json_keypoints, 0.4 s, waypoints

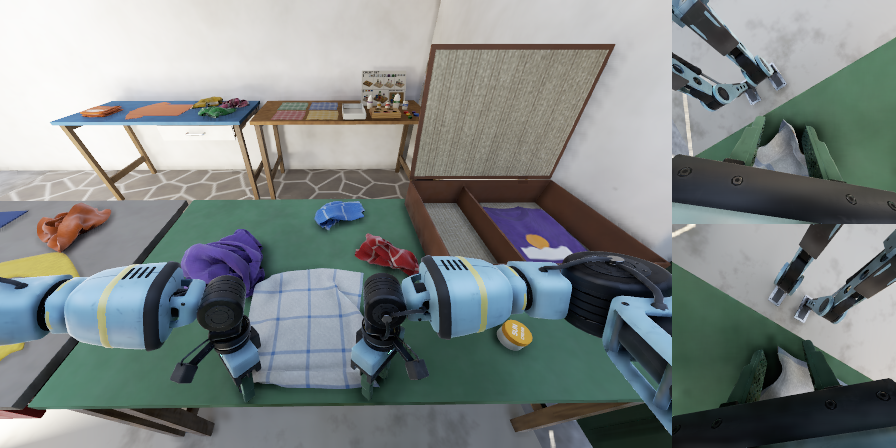R 303 -82 825, -35 1 -94, -67 70 25, 45. L 300 192 822, -34 -1 -94, 66 71 -25, 45. Base. Head 0 41. Camera 170 0 1375, 75 0 -66, 0 -100 0
{"right": {"points": [344.5, -82.3, 937.3, 324.1, -104.3, 816.7, 281.0, -58.9, 833.0]}, "left": {"points": [341.6, 193.1, 934.9, 321.7, 215.7, 814.2, 278.7, 169.1, 830.3]}, "base": [0.0, 0.0, 0.000], "head": [-0.001, 0.722]}

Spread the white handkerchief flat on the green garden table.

{"right": {"points": [329.5, -99.4, 989.9, 325.2, -123.0, 868.0, 283.8, -74.1, 877.1]}, "left": {"points": [327.2, 211.5, 987.6, 323.3, 235.9, 865.7, 282.1, 185.9, 874.6]}, "base": [0.1, 0.0, 0.000], "head": [-0.001, 0.724]}
